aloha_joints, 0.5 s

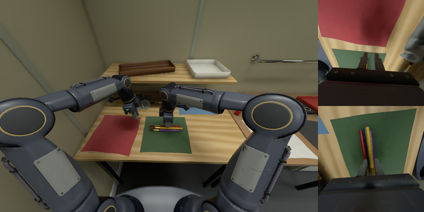R joints -14 31 22 91 -28 75 -42, 440 -47 61, 0 0 -100, -100 5 0, 21. L joints -3 25 15 86 -17 74 -69, 480 133 87, 0 -17 -98, 100 -2 0, 21. Torso joints 309. Base. Head 0 42. Camera 56 0 549, 74 0 -67, 0 -100 0
[-0.057, 0.431, 0.270, 1.494, -0.291, 1.298, -1.197, 0.19, -0.252, 0.533, 0.377, 1.583, -0.497, 1.301, -0.729, 0.19, 0.309, 0.000, 0.000, 0.000, -0.001, 0.735]

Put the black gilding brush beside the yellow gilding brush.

[-0.057, 0.431, 0.270, 1.494, -0.291, 1.298, -1.197, 0.19, -0.145, 0.410, 0.318, 1.638, -0.433, 1.214, -0.622, 0.27, 0.309, 0.000, 0.000, 0.000, -0.001, 0.736]
